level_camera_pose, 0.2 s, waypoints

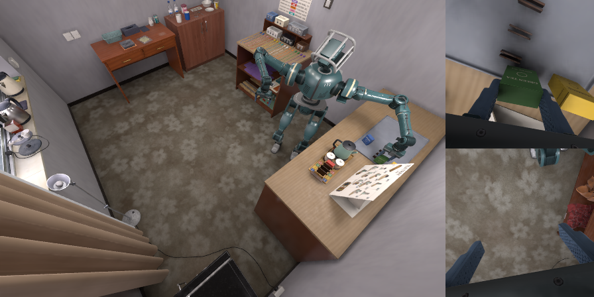R 305 1093 1174, 0 100 0, 86 0 -52, 110. L 1172 1213 687, -2 100 0, 71 1 -71, 55. Base. Camera 1298, -2 84 54, 100 3 0
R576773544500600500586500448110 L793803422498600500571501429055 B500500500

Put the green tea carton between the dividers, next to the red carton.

L790794422498600500570501429050
